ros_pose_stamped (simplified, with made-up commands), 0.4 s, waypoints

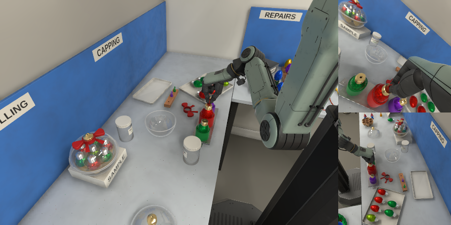R 289 -324 156, 5 -1 -100, 98 -17 5, 0, tips 19 47 149, 23 61 150, 8 53 84, -13 49 75. Base. Camera 275 452 713, 20 -74 -64, -97 -25 -1
pose: {position: {x: 0.2887, y: -0.3242, z: 0.1560}, orientation: {x: 0.766, y: 0.642, z: 0.017, w: 0.020}}
gripper: {position: 0.0000}
thumb: {thumb_x: 0.0194, thumb_y: 0.0467, thumb_z: 0.1491}
index: {index_x: 0.0230, index_y: 0.0610, index_z: 0.1501}
middle: {middle_x: 0.0079, middle_y: 0.0528, middle_z: 0.0836}
ring: {ring_x: -0.0133, ring_y: 0.0488, ring_z: 0.0748}
base: {forward: 0.0000, left: 0.0000, turn_left: 0.000}

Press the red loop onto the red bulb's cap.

pose: {position: {x: 0.2852, y: -0.3288, z: 0.1554}, orientation: {x: 0.766, y: 0.642, z: 0.017, w: 0.020}}
thumb: {thumb_x: 0.0194, thumb_y: 0.0480, thumb_z: 0.1485}
index: {index_x: 0.0219, index_y: 0.0624, index_z: 0.1502}
middle: {middle_x: 0.0079, middle_y: 0.0528, middle_z: 0.0872}
ring: {ring_x: -0.0133, ring_y: 0.0488, ring_z: 0.0778}
base: {forward: -0.0001, left: 0.0000, turn_left: 0.000}
